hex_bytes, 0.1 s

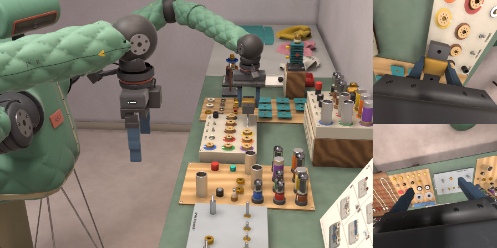R -103 446 880, 0 100 0, 7 0 100, 110. L 201 687 1625, 0 100 0, -99 0 13, 48. Base. Camera 793, -1 42 91, 100 3 0

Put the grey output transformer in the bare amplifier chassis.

8008008008008008000008007FE805800800800A88800800800
